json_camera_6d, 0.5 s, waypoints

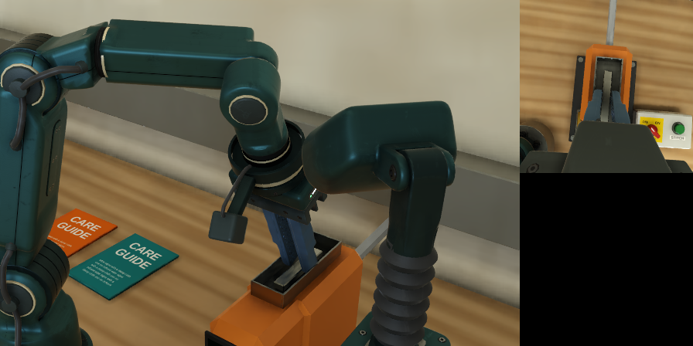R 41 89 700, 21 67 72, 82 28 -50, 13. Camera 623, 2 -89 -46
{"arm": {"position": [0.041, 0.089, 0.700], "rotation": [0.532, -0.693, 0.487, 0.820, 0.280, -0.499], "gripper": 0.013}}

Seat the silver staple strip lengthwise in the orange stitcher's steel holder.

{"arm": {"position": [0.035, 0.056, 0.683], "rotation": [0.530, -0.696, 0.485, 0.821, 0.278, -0.498], "gripper": 0.015}}
